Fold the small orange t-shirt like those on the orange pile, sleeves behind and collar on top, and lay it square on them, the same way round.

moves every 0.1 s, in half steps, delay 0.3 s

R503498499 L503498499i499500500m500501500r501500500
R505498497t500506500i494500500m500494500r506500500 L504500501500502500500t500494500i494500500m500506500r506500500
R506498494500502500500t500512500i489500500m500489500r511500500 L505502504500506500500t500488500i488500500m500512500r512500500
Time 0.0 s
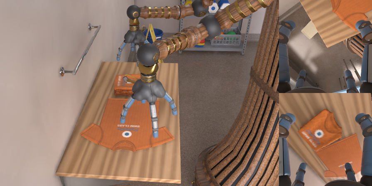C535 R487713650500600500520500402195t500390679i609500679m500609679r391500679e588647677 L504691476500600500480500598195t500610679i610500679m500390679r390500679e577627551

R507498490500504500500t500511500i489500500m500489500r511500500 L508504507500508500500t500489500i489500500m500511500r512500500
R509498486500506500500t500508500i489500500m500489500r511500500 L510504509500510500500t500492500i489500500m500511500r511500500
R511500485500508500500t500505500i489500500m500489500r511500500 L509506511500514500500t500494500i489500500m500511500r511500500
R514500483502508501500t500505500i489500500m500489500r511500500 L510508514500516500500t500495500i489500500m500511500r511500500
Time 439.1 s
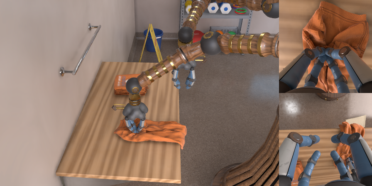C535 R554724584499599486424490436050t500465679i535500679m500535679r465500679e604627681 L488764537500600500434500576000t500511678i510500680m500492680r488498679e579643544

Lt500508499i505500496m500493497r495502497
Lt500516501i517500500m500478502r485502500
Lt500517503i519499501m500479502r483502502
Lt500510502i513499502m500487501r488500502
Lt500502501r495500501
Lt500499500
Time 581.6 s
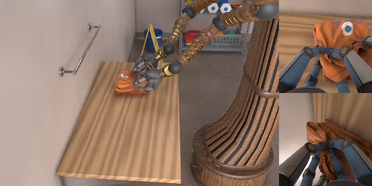C535 R483751662417552481550554432003t500492680i517503679m501515681r484500680e587683764 L488752628416552516472434569004t500514679i512502680m498491680r487498679e622670671

hold
R500508500m499462472r535500474 L501498496i465497473m502537471r534502475
R500504500t500517488i476497483m499473481r525500482 L501494498t500484489i475497482m502525481r524502483
R502498501t500495497i495497494m499495492r505499493 L501492498t500501496i497498493m502501493r503502494
R501496503t500483499i509497499m499510497r491499498 L503490499t500513499i513498498m502480501r488502499
R501494503t500482501i511497501m499513500r489500500 Lt500514501i516498500m502480501r485503501
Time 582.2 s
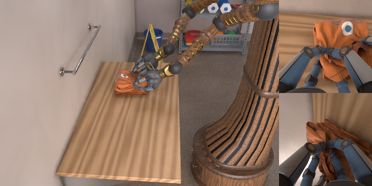C535 R483751662417553481550554432003t500492680i517503679m501515681r484501680e587683764 L488752628416552516472433569004t500514679i512502680m498490680r486498679e622669672

Rt500482500i513499502m498514502r488501502 L503492499t500513502i516498503m502483502r485502503
R501496498499500502500t500492500i512500503m499507502 Lt500504501i507499502m500494500r488501503
R501496496t500499500i508501502m500501501r498500501 L501496498m500500499
R501496496m500499500r501500500 Lt500498500i499500500r494499501
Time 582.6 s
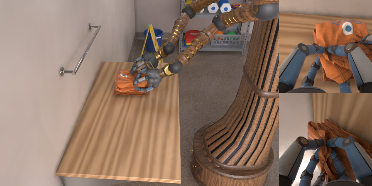C535 R483750663417553481549553431034t500473679i525499678m500527679r473500678e587683764 L488751628416553516472434569037t500528679i527500678m500472679r475501678e622668672

R501496496t500502500 L503496499r496498501
R503496499 L502496501m500501500r498498500
R503496499i502502501 L502496501r500498500
R504496499i501502501 L503496497r501499500
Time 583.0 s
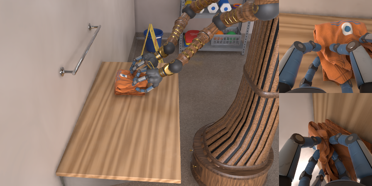C535 R483750662417552481549554431037t500472679i530499679m500528679r472500679e587683764 L488750627416553516472434569037t500528679i528500679m500472679r468501679e622668672

R506496500i500502501 L506498494r502499500
R510498503 L509500492r504500500
R513498506i499502500 L512500489
R516500509 L513498485r503500500
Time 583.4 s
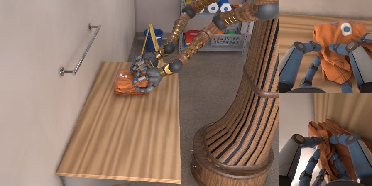C535 R484749663417552481549553431036t500472679i531500680m500528679r472500679e587683765 L488750627416553516472434569036t500528679i528500679m500472679r468500679e622668673

R520500510i499501500 L516498484
R521500513 L518500483
R523498514 L521500481
R523498514i500499500 L521498481r499500500
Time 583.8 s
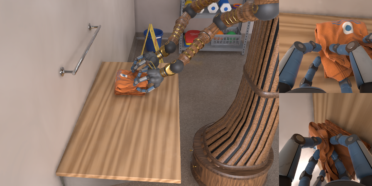C535 R487749665417552481549554431036t500472679i528501679m500528679r472500679e590683767 L491750625416552516472434569036t500528679i528500679m500472679r472500679e624669672

R524498516 L521498479
R525498514i499499499 L521498479
R525498514 L522498477
R525498514 L519498479
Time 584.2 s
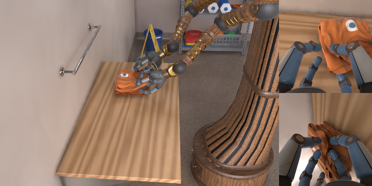C535 R492749669417552481549554431036t500472679i529501679m500528679r472500679e594682771 L495750621416552516472434569036t500528679i528500679m500472679r473501679e626670672

R525498514 L519498481
R521498513 L518496483
R519498512 L517496485
R516498509 L515498486
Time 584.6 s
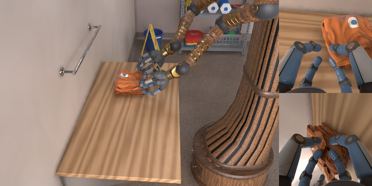C535 R496749672417552481549553431036t500472679i528500679m500528679r472500679e599681774 L499750618416553516472434569036t500528679i528500679m500472679r472500679e628672672

R513498506 L512498487
R509498505 L507498490
R508498502 L506498495
L503498497
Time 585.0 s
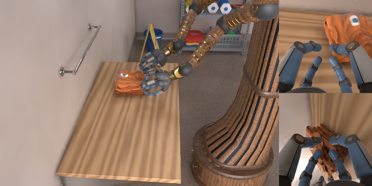C535 R500749675417552481549553431036t500472679i528500679m500528679r472500679e602680777 L502749614416552516472434569036t500528679i528500679m500472679r472500679e629673671

hold
hold
hold
hold
